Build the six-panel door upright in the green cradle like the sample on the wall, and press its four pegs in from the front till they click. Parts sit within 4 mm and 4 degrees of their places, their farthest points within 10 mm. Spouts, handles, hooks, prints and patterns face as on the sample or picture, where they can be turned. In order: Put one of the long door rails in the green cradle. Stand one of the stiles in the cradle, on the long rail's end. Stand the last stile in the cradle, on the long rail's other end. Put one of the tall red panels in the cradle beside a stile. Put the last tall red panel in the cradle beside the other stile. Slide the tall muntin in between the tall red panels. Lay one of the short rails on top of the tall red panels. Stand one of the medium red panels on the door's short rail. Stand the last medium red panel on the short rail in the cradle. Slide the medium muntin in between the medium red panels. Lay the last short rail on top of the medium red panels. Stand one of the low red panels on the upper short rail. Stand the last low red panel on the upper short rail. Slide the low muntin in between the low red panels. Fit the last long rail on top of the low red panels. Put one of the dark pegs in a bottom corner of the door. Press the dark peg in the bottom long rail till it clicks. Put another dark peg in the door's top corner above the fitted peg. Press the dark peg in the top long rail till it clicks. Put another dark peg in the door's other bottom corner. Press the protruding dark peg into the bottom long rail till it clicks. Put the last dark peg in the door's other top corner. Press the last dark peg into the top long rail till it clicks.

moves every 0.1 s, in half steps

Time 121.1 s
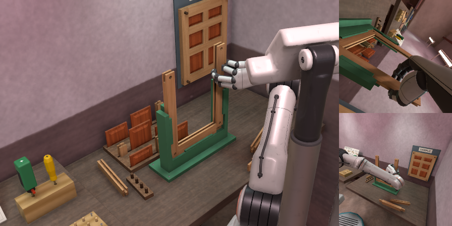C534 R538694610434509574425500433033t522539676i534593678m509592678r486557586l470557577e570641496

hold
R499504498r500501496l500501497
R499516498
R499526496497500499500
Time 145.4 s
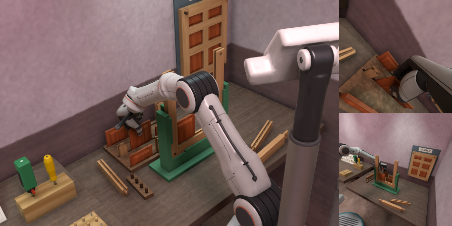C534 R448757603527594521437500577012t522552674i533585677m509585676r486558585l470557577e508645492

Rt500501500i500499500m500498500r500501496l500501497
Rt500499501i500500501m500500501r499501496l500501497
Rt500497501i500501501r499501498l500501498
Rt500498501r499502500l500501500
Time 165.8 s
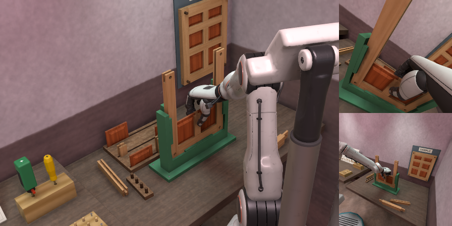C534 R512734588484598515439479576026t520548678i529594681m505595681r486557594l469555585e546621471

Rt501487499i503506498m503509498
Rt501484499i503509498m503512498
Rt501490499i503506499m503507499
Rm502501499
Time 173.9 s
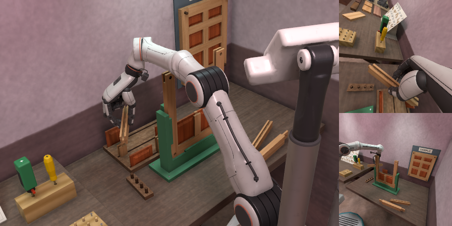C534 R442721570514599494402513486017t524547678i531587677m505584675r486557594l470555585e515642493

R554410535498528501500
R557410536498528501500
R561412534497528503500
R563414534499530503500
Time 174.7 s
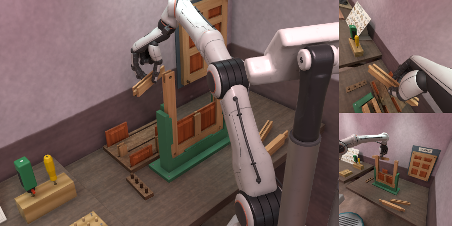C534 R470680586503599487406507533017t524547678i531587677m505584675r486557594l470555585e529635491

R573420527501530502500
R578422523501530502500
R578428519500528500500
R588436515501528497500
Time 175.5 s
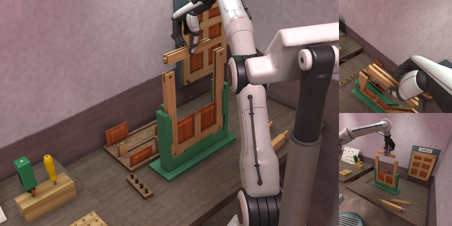C534 R507658592503599488426510567017t524547678i531587677m505584675r486557594l470555585e541629486

R541502488500504489500
R518502491
R509502494500500496500
R503500497
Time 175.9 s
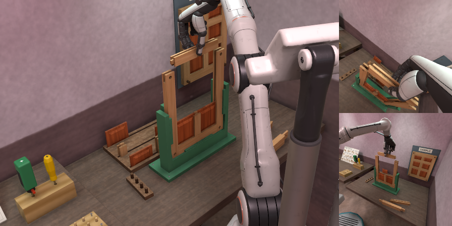C534 R511659591507599488428513568017t524547678i531587677m505584675r486557594l470555585e542627483

hold
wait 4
R499498496
hold
hold
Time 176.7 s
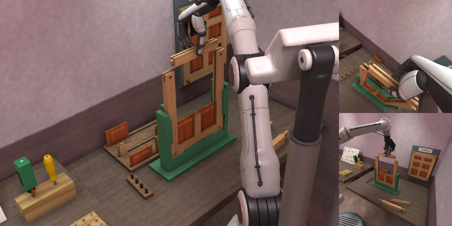C534 R511659591507599488427513568017t524547678i531587677m505584675r486557594l470555585e542627483

hold
R500500496503500501500
R500504496504500505500
R500506496504500505500
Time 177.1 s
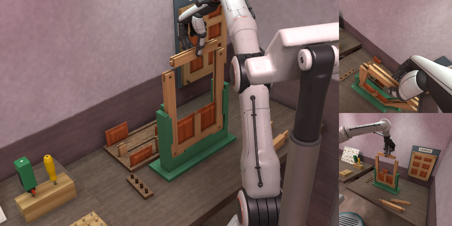C534 R511660591505599490427511568017t524547678i531587677m505584675r486557594l470555585e543626481

R499508496506500504500
R499510496506500504500
R500512496504502505500
R501518497503502503500
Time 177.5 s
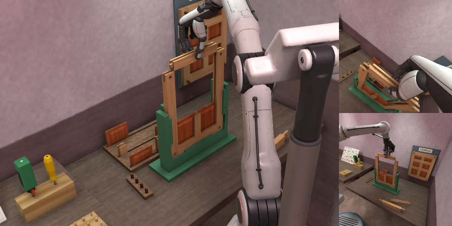C534 R511663591502600493427506569017t524547678i531587677m505584675r486557594l470555585e543624477

R501520497503500501500
R499520498
R499516496
R500508496
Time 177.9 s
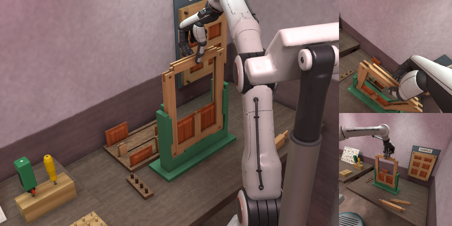C534 R510666591501600494427506568017t524547678i531586677m505584675r486557594l470555585e544622475

hold
R499504498
R499502498
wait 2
R499512496501500497500
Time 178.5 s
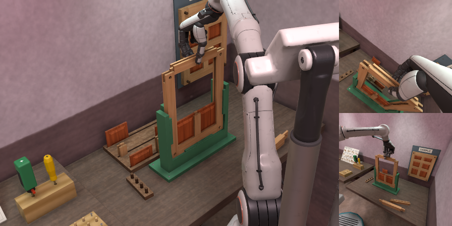C534 R510667591501600493427505568017t524547678i531586677m505584675r486557594l470555585e544622475

R499524496502500495500
R499534498
R499538498501500497500
R499534498
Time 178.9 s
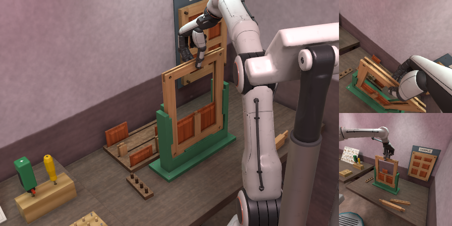C534 R510672591504600495427506569017t524547678i531586677m505584675r486557594l470555585e543622473

R501526497
hold
hold
R499504498
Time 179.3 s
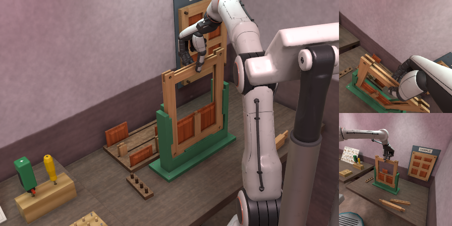C534 R510675591504600495427506569017t524547678i531586677m505584675r486557594l470555585e543621472

hold
hold
R501522497
R501544497498500501500
R499566498
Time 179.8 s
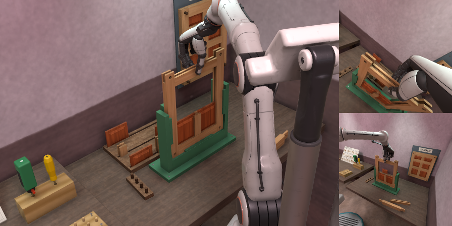C534 R510678591504600495427506569017t524547678i531586677m505584675r486557594l470555585e543621472

R499578498
R501582497
R501584497
R501588497
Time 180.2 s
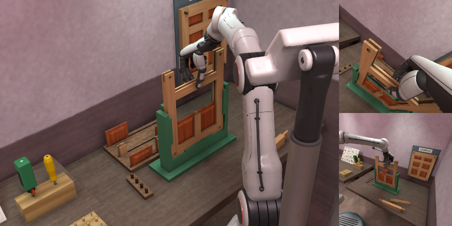C534 R510695591503600494428507569017t524547678i531586677m505584675r486557594l470555585e543621472

R501584497
R500584496
R500580496
R501570497
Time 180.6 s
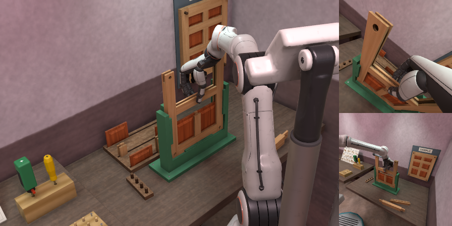C534 R511711591503600494428506569017t524547678i531586677m505584675r486557594l470555585e543622474

R499554498
R499540496
R500532496
R500530496
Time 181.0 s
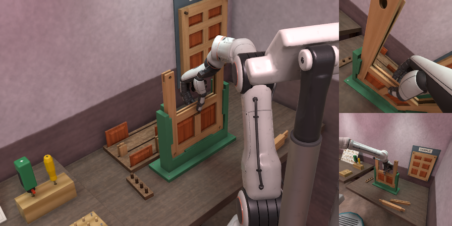C534 R511720591503600494428507569017t524547678i531586677m505584675r486557594l470555585e543623476

R500526496
R500518496
hold
R499510496
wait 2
Rt501517495i499492497m501493497
R500508496t499500500i500499500m500499500
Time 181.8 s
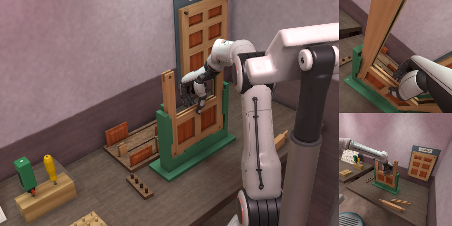C534 R511722591503600495428506569018t524546678i531586677m505584675r486557594l470555585e543623477

R500506496t500499500i500501500m500501500
R500504496t500499500i500502500m500502500
R501500497t500499500i500502500m500502500
Rt500498500i500502500m500502500
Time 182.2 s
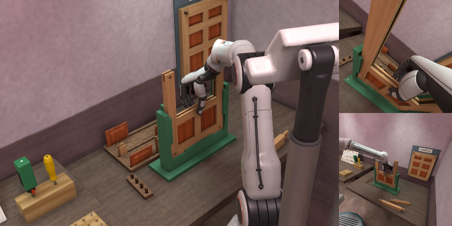C534 R511722590504600494428507569022t524544678i531589677m505586675r486557594l470555585e543624477

R499496498t499489498i501510500m501511501
R499494498t499491499i502510501m502512502
R499478498t498495499i502506501m503508502
R498462501i502500501
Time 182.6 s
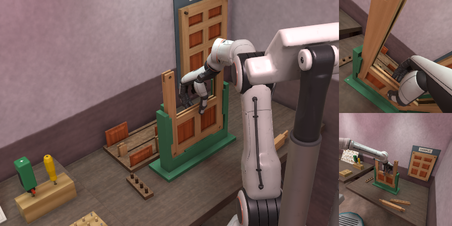C534 R510721590504600494428507569042t522535677i532599678m507598677r486557594l470555585e543623477

R484452515494502496500i501497500m502498501
R468456534486506492500
R457480554484508493500t500501500
R455502567483510496500
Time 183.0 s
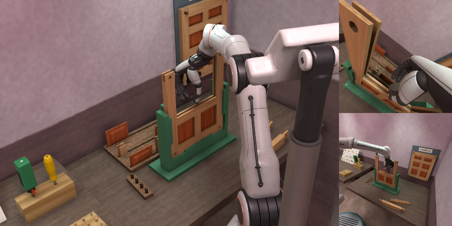C534 R505712597507599486431515570039t522536677i533596678m509596678r486557594l470555585e540628485

R456530564483510496500
R459560559485510495500
R460584541489508494500
R465594525497504493500
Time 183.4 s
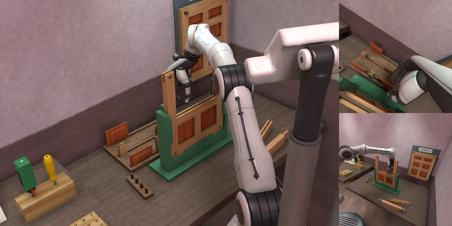C534 R496724609510596473437527573038t522537677i533596678m509596678r486557594l470555585e533646504

R471592509
R483584500504500500500
R494568496504500505500
R499546496
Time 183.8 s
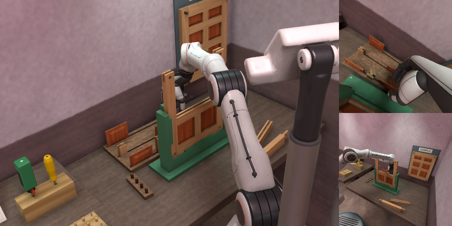C534 R492743611511596473437528573038t522537677i533596678m509596678r486557594l470555585e531652508

R501522497503500503500
R501510497
hold
hold
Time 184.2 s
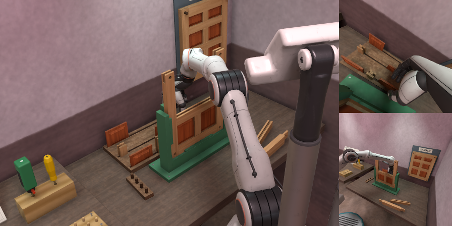C534 R492747611510596474437526573038t522537677i533596678m509596678r486557594l470555585e531652508

R501500497t500501500m500499500
R501512497
R501526497t500510498i500495499m500495498r500500498l500501499
R501540497t500502500i500498500m500498500r500500499l500501500
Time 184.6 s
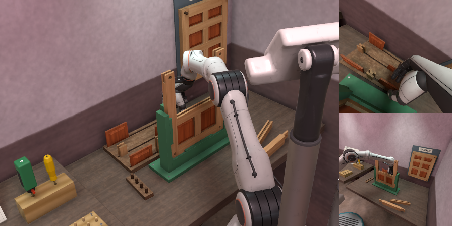C534 R492750611510596474437526573034t522539676i534595678m509594678r486557594l470555584e531653508

R501548497t500507498i500497499m500497499
R501550497t501516496i499493498m500492498r500501497l500500497
R499546498t500501500i500499500m500499500r500500501l500499500
R499534498t500506499i500497500m500497499r500500498l501500498
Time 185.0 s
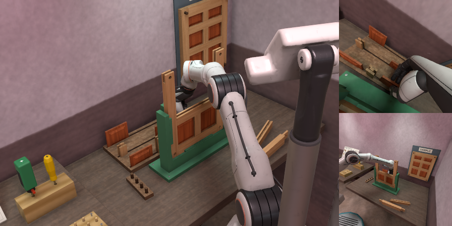C534 R492761611510596474437526573015t522552674i533589676m509588676r486558591l469556582e530656511

R499520498503500501500t499488503i501503502m500505502r500500502l501500502
R501506497m500503501
Rt499492502r500500502
R501498497
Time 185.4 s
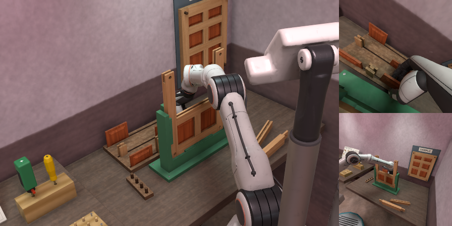C534 R492764611509596475437525573030t521541677i534592678m509592678r486557593l470556584e530657511

hold
Rt501511500i496493500m497492501
Rt501515500
Rt501513500i497493500m497492501
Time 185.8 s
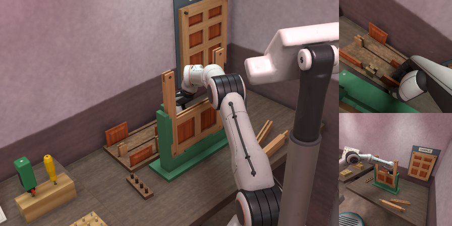C534 R492764611509596475437525573016t522549677i531587679m506587679r486557594l470556584e530657511

Rt501509499i499493499m499492499
Rt501512497i500493499m500490498
Rt502518495i500493500m500489498
Rt502523493i500493499m500489497
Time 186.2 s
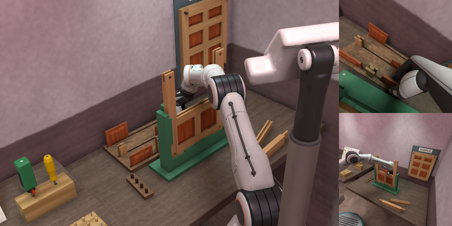C534 R492764611509596475437525573013t522551678i530585680m505584680r486557594l470556584e530657511

Rt501525492i500491498
Rt501525492i499488497m501489496
Rt501525492
hold
hold
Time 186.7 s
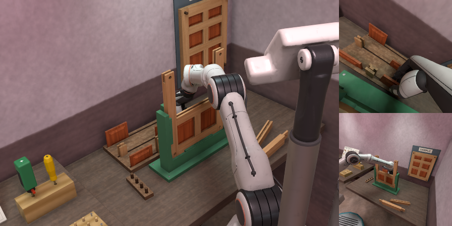C534 R491764611509597475437525573012t521552678i530585681m505585681r486557594l470556584e530657511

R502488495
R503474497
R500454500502500499500
R498438505504500499500
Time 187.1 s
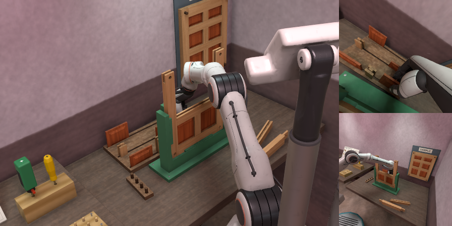C534 R492759611509597476437524574011t521554678i530586681m505585681r486557594l470556584e531654509

R498420507502500495500
R502402506500500494500
R507392502499500496500
R511392496498500501500
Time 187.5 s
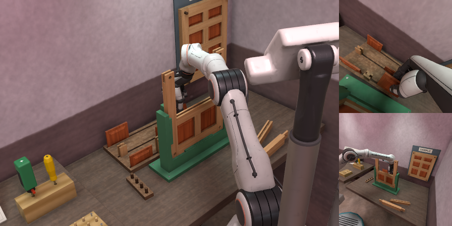C534 R492739613512597477438525574010t521554678i530586681m505584681r486557594l470556584e531650506

R518394486498500505500
R524394478499498509500
R524400463504496509500
R521402449509494507500
